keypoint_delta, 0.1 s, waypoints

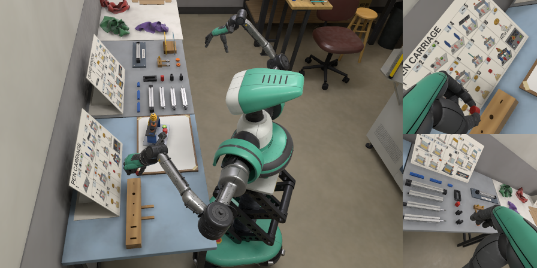R 143 958 1530, 0 100 -1, -93 0 38, 96, tips 15 -12 123, 21 106 124, 4 106 125, -13 107 122, -28 104 102. L -200 1108 798, 0 100 0, 95 0 -30, 4, tips 16 -33 124, 16 -58 126, 6 -45 63, -10 -42 56, -22 -42 51. Base. Camera 1286, 5 73 68, 100 -6 0

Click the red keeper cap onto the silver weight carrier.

R499500499500500502501500502 L505494562495500502503500497t501484495i502515494m500500500r501501502l501501500 B500500500
